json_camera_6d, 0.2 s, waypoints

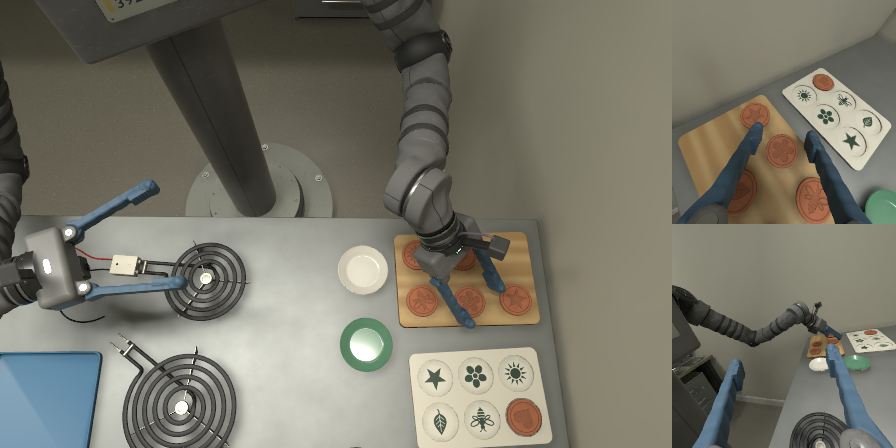R -234 15 629, 93 -32 18, 35 92 -19, 124. L 239 128 773, 51 69 52, -69 68 -23, 65. Camera 826, 0 -33 -94
{"right": {"position": [-0.234, 0.015, 0.629], "rotation": [0.106, -0.238, -0.965, 0.350, 0.918, -0.188], "gripper": 0.124}, "left": {"position": [0.239, 0.128, 0.773], "rotation": [0.518, 0.242, -0.821, -0.690, 0.685, -0.234], "gripper": 0.065}}

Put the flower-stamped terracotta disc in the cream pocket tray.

{"right": {"position": [-0.234, 0.015, 0.629], "rotation": [0.106, -0.238, -0.965, 0.350, 0.918, -0.188], "gripper": 0.124}, "left": {"position": [0.237, 0.132, 0.784], "rotation": [0.518, 0.242, -0.821, -0.690, 0.685, -0.234], "gripper": 0.065}}
